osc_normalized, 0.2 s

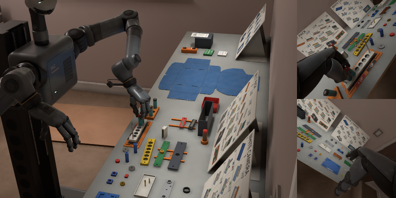R 381 -472 1110, 0 0 -100, 100 0 0, 96, tips 17 -13 122, 29 106 123, 6 107 125, -18 107 121. L 462 50 915, 3 -5 -100, -95 31 -4, 9, tips 17 -34 123, 25 -62 125, 6 -57 124, -14 -43 56. Base. Camera 983 -1344 1789, -29 83 -47, 95 31 -3

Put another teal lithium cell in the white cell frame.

[0.000, 0.000, 0.000, 0.000, 0.000, 0.000, -1.00, 0.000, 0.000, 0.000, 0.000, 0.000, 0.000, 0.000, 0.000, 0.000, 0.000, 0.000, 0.000, 0.000, 0.000, 0.006, 0.000, 0.000, 0.000, 1.00, -0.011, 0.038, 0.013, 0.006, -0.022, 0.002, 0.000, -0.018, 0.007, 0.000, 0.000, 0.000, 0.000, 0.000, 0.000]
